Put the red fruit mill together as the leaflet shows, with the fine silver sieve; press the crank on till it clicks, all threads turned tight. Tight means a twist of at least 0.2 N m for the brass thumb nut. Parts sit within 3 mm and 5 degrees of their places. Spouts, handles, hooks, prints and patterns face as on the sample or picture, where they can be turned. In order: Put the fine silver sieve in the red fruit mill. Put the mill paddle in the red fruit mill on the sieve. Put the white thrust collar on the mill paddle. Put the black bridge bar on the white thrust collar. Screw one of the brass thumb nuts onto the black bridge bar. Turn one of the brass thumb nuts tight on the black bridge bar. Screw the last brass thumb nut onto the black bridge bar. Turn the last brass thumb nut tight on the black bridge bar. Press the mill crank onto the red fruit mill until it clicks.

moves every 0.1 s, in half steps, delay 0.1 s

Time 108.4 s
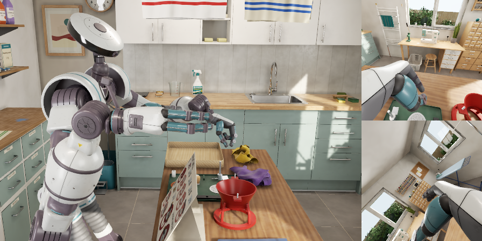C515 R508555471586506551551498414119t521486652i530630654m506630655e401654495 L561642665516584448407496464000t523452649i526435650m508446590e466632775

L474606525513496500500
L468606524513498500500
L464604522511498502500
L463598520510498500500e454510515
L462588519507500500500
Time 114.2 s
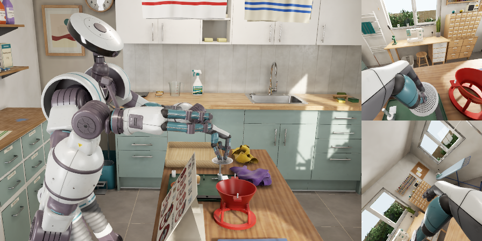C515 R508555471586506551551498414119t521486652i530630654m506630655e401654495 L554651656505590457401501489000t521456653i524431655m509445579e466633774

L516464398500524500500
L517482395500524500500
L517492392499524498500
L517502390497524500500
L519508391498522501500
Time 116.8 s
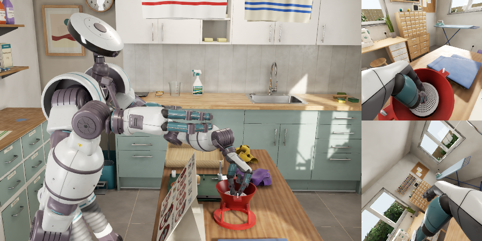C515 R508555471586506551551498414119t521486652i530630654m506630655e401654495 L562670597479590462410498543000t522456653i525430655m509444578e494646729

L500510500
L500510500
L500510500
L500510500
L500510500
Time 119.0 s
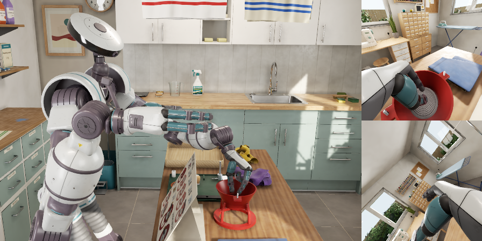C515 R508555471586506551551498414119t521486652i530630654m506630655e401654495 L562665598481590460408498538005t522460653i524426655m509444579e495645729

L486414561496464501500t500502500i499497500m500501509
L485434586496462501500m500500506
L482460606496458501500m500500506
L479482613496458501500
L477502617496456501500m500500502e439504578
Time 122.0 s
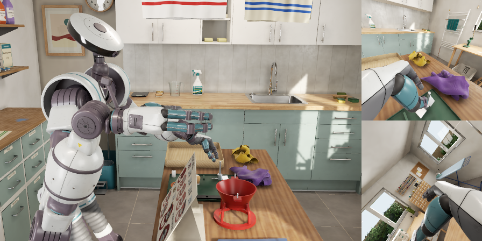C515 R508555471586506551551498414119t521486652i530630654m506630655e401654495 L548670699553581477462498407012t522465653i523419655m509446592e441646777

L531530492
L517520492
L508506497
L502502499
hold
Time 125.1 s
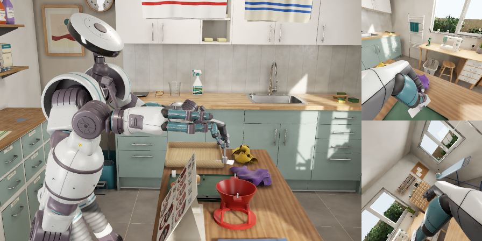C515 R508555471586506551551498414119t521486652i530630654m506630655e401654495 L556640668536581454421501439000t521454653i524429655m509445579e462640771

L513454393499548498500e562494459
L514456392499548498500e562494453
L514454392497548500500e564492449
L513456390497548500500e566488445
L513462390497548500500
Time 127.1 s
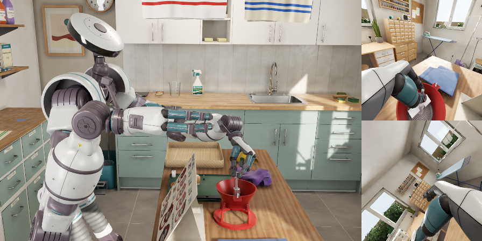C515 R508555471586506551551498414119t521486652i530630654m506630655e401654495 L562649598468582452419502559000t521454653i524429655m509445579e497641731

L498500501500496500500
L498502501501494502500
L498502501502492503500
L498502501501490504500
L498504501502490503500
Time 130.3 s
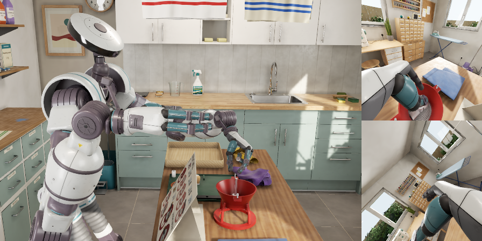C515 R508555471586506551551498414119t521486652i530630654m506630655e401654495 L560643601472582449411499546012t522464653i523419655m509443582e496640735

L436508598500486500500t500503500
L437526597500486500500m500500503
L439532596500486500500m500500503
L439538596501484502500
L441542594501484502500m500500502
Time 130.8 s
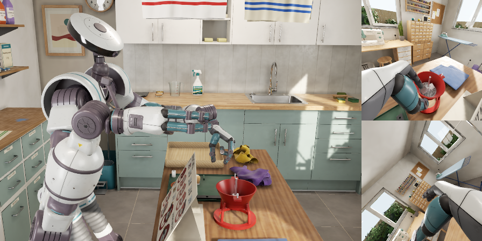C515 R508555471586506551551498414119t521486652i530630654m506630655e401654495 L545644626480582446406500534020t522470653i523414655m509445590e477639760

L439544593500484500500e399464595
L439544593500484500500m500500502
L439542593500484500500m500500502
L441542592498484501500
L444542589500484500500
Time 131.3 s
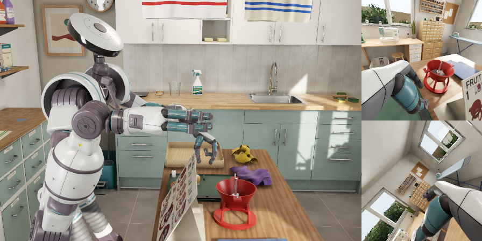C515 R508555471586506551551498414119t521486652i530630654m506630655e401654495 L530655650489582443402500520020t522470653i523414655m509445592e451629785

L445540586501484502500e421392572
L445540584501484502500e444362565
L447538582500484500500e464338555
L448538581500484500500e480338537
L449536578500486500500
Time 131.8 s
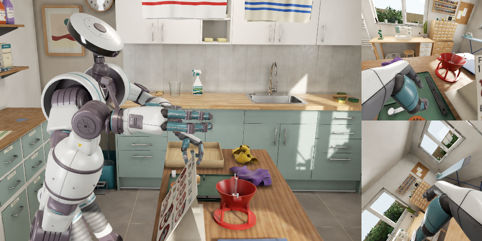C515 R508555471586506551551498414119t521486652i530630654m506630655e401654495 L516665672497581442400500505020t522470653i523414655m509445593e432599802

L452536579500486500500
L449536578500486500500
L448536581500486500500e492404499
L445538586500486500500e485426496
L444538589500486500500
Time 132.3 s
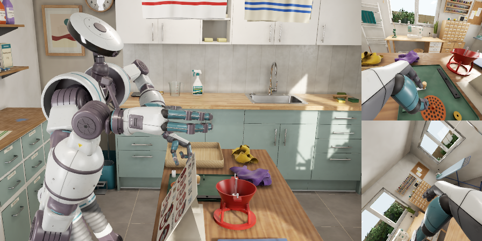C515 R508555471586506551551498414119t521486652i530630654m506630655e401654495 L502675693505581442400500492020t522470653i523414655m509445593e430566805

L446538585500486500500
L455532574500488500500
L467526552500490500500
L478518534500492500500
L490508517
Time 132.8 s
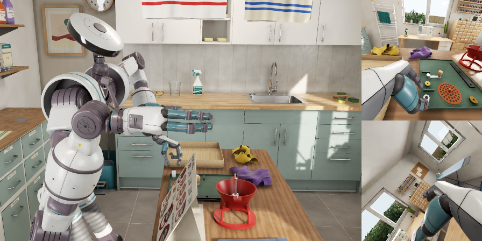C515 R508555471586506551551498414119t521486652i530630654m506630655e401654495 L490684712512581443402501481020t522470653i523414655m509445593e426555805

hold
hold
hold
L504512489
L507524480
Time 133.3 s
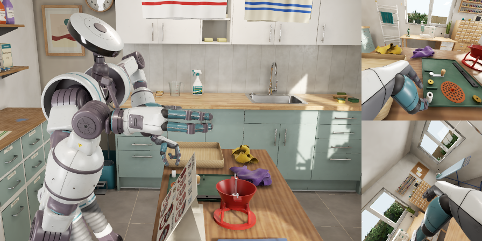C515 R508555471586506551551498414119t521486652i530630654m506630655e401654495 L489685715513581443402501479020t522470653i523414655m509445593e426554805

L508534471
L512536469501500502500
L508530474
L505518484
L501508492
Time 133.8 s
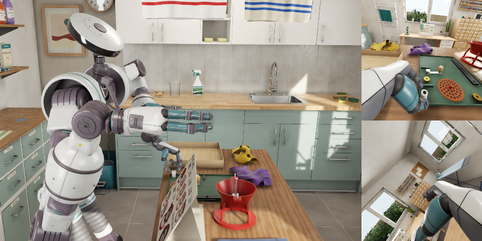C515 R508555471586506551551498414119t521486652i530630654m506630655e401654495 L491692708512581443402500479020t522470653i523414655m509445593e427567806

hold
hold
hold
L500502500500502500500t500496500i501505500
Lt500495500i501506500
L500502500500498500500t500495500i501506500
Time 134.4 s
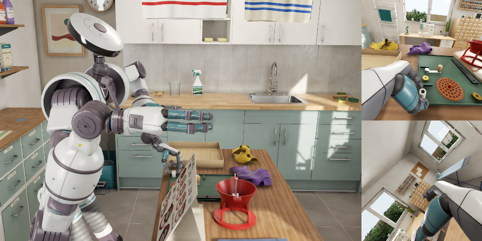C515 R508555471586506551551498414119t521486652i530630654m506630655e401654495 L491693707512581443402500479019t522469653i523415655m509445593e427570806

L498502501500494500500t499496500i500506500
Lt499496500i500506500
L500500500500500500500t500496500i501506500
Lt500495500
L503500500500502500500t501496499i501505499m500500499
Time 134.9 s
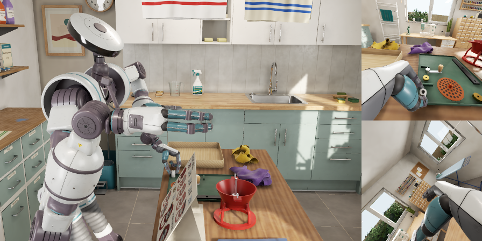C515 R508555471586506551551498414119t521486652i530630654m506630655e401654495 L491694707513581443403500477008t521463653i523424655m509445593e427570806

Lt501492498i501509497m500501496
L500500500t501489496i501513495
Lm500500496
L500490500t501487497i502512497m500500496
L502476499m500500496
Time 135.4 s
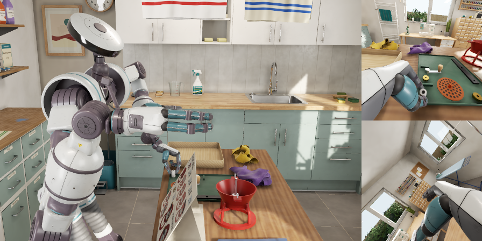C515 R508555471586506551551498414119t521486652i530630654m506630655e401654495 L491694707512581443402500479006t521462653i524426655m509446589e427570806

L506454491500502500500i502512497m500500496
L513438478500504500500
L529432456500508500500t502487497m500500496
L544436435500512500500
L552444423500512500500m500500496
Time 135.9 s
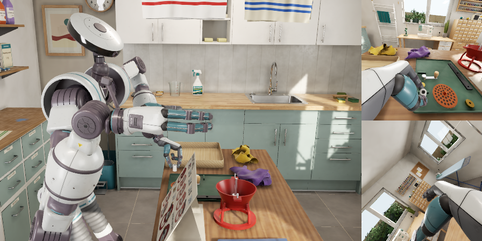C515 R508555471586506551551498414119t521486652i530630654m506630655e401654495 L494682703511581443402500481006t521462653i524426655m509446583e427562806

L553450418498514501500
L555456416498514501500m500499498
L558460414500514500500
L558462414500514500500
L557464412499514498500
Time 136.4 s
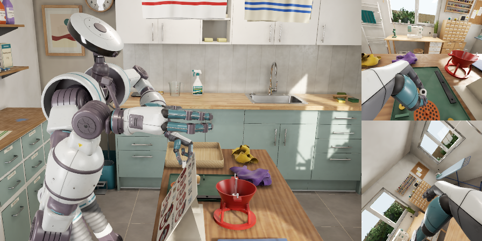C515 R508555471586506551551498414119t521486652i530630654m506630655e401654495 L508669682503581442400499493006t521462653i524426655m509445579e431580805

L559466411499514498500
L559468411500516500500
L559466411500516500500e579598446
L559466411499516498500
L559466411499516498500
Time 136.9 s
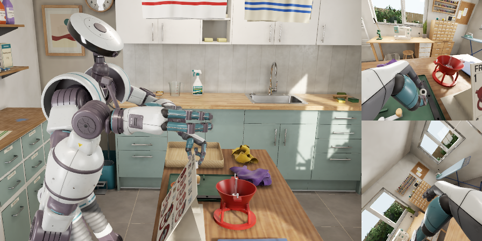C515 R508555471586506551551498414119t521486652i530630654m506630655e401654495 L523660659495581442400499507006t521462653i524426655m509445579e445611795

L557466412500516500500
L558466414500516500500
L560466413499516498500
L560466413499514498500
L559466411499514498500e589520416
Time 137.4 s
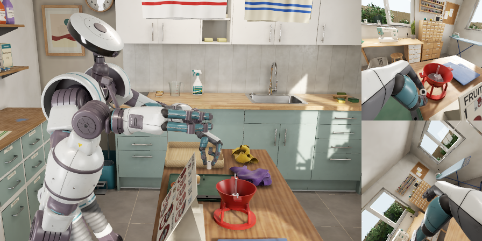C515 R508555471586506551551498414119t521486652i530630654m506630655e401654495 L537651636487581443402500522006t521462653i524426655m509445579e468627776

L559466411499514498500
L559470411502514499500t503487497
L560472410500512500500
L559474411499512498500
L553484418499512498500
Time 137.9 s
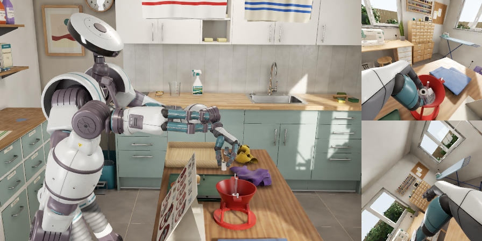C515 R508555471586506551551498414119t521486652i530630654m506630655e401654495 L552643613480581446406500534006t521462654i524426655m509445579e491631753

L547496430499510498500
L529512456499508498500
L512520483499506498500
L503518500
hold
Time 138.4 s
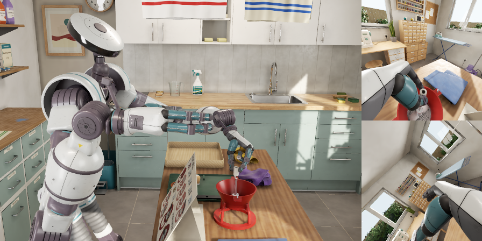C515 R508555471586506551551498414119t521486652i530630654m506630655e401654495 L562643598475581447410500543006t522462654i524426655m509445579e500631738

hold
hold
hold
L502504499
L503508500503500500500
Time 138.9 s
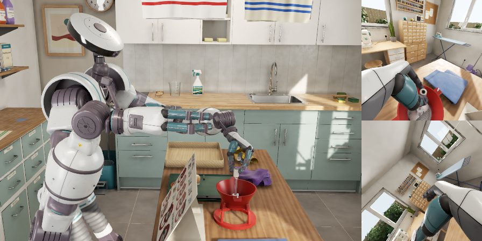C515 R508555471586506551551498414119t521486652i530630654m506630655e401654495 L562644598475581447410501543006t522462654i524426655m509445579e500632738

L503510500e503494500
L500508500
L500510500
L500512500
L500510500
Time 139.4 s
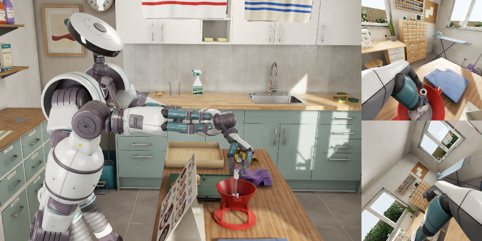C515 R508555471586506551551498414119t521486652i530630654m506630655e401654495 L562646598475582448410500543006t522462654i524426655m509445579e500632738

L500510500
L500512500
L500510500
L500506500
hold
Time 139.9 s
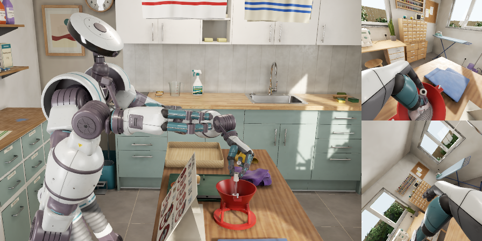C515 R508555471586506551551498414119t521486652i530630654m506630655e401654495 L562649598475582448410500543006t522462654i524426655m509445579e499633738

hold
L500514500
L500530500
L500546500
L500550500
L500554500
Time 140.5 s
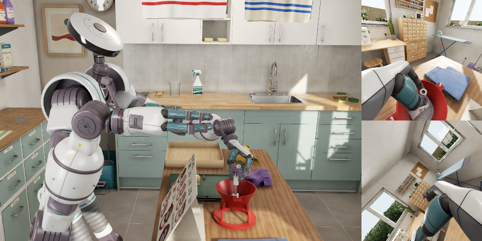C515 R508555471586506551551498414119t521486652i530630654m506630655e401654495 L562655598475582448410500543006t522462654i524426655m509445579e498635738

L500550500
L500538500
L500524500
L500510500
hold
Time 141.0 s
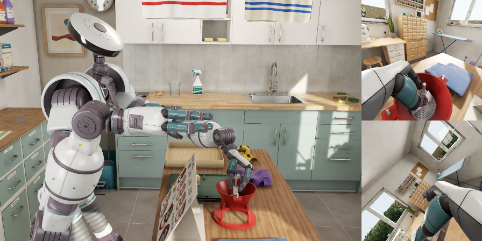C515 R508555471586506551551498414119t521486652i530630654m506630655e401654495 L563665598475582448410500543006t522462654i524426655m509445579e495640738

hold
Lt501490497i501509497
L501498502t500497499i500503499e504494505
Lt500501500i500499500
L500494500
L499486498t500501500i500499500
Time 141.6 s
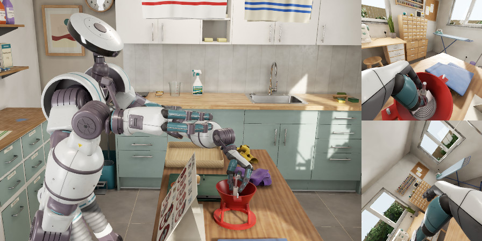C515 R508555471586506551551498414119t521486652i530630654m506630655e401654495 L562666599475582448410500543008t522463654i524424655m509445579e495639738

L502474499
L502452499t501503500i500497500
L500434500t500506500i499493500m500501503
L500420500t500508499i499491499m500500505
L500416500t500508499i499491499m500500507e524464502
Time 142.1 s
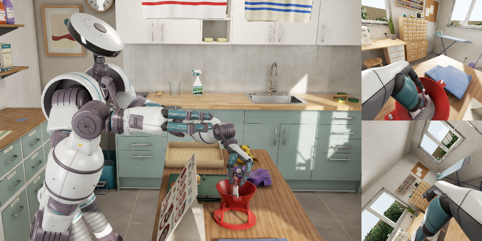C515 R508555471586506551551498414119t521486652i530630654m506630655e401654495 L563657598476582448410500543013t522466654i524421656m509445580e497636738

L500426500t500504500m499500508e521466502
L500450500t500501500m499500507e516474501
L500476500m500500506
L500490500m500500503
Lm500500502
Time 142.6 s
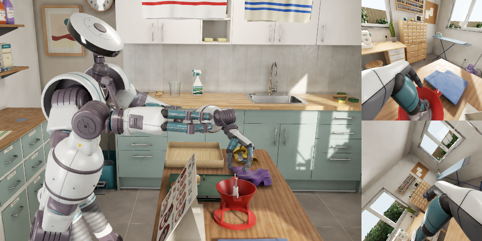C515 R508555471586506551551498414119t521486652i530630654m506630655e401654495 L563641598475582448410500543024t522473653i523411655m508445591e502629738

hold
Lm500500501
Lt500504501i499494501
Lt499516502i498481502
Lt500529501i499472501
Lt501531499i500468497
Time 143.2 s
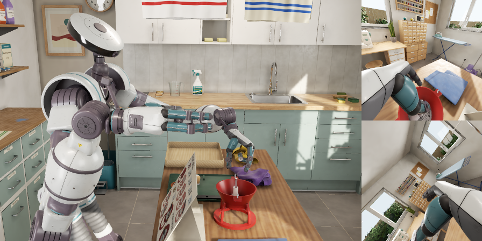C515 R508555471586506551551498414119t521486652i530630654m506630655e401654495 L562641598475582448410500543033t521478654i522404656m509446593e502629738

Lt501526497i501478496
hold
hold
hold
hold
hold
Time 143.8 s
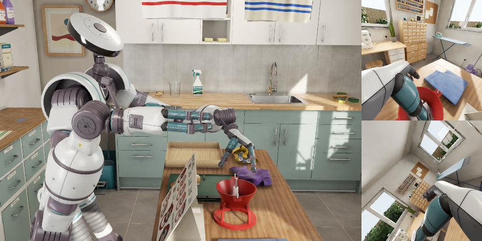C515 R508555471586506551551498414119t521486652i530630654m506630655e401654495 L562641598475582448410500543085t522514652i522371653m509446593e502629738

hold
L500488500t500494502i500508502
L498472501t500491502i500511502
L493452510502506496500t500488501i500513501
L482446526507514492500t499489500i499511500
L464464552508520491500t499491499i499510500
L447492572510522490500t500491500i500510500
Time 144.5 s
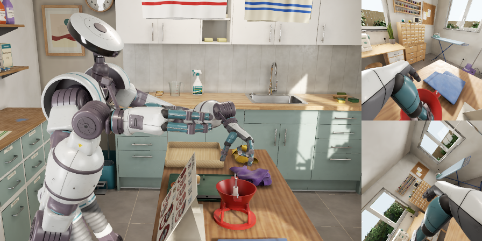C515 R508555471586506551551498414119t521486652i530630654m506630655e401654495 L561633601475584451412501547065t522501654i522386655m509446593e503625740

L440518583510524490500t500490500i500511494
L441530582509526488500t500491497i501511488
L444550575509528488500t501490490i503509484
L449562568509528486500t502490485i503508487e446492568
L454576559509528486500t502492484i502503492
